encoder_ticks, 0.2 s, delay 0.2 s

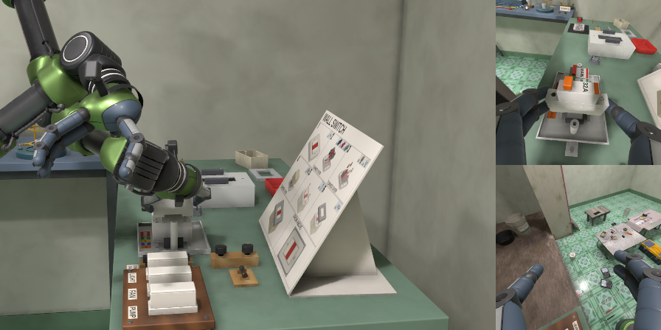R joints -7 3 123 134 78 -26, 504 -366 269, 0 -83 -56, -100 0 0, 104, tips 0 -61 145, 12 60 146, -12 60 146. L joints -41 30 55 117 104 35, 497 52 102, -32 77 -55, 93 38 0, 73, tips 0 43 145, 12 -47 146, -12 -47 146. Torso joints 705. Base. Camera 887 -1170 468, -19 96 -22, 98 20 2
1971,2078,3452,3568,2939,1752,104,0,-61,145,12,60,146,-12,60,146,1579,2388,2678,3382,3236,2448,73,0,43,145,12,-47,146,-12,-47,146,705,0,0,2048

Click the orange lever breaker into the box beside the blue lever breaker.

1971,2078,3452,3568,2939,1752,104,0,-62,145,12,60,146,-12,60,146,1578,2406,2601,3398,3207,2505,58,0,-1,131,12,-8,138,-12,-9,138,705,0,0,2048
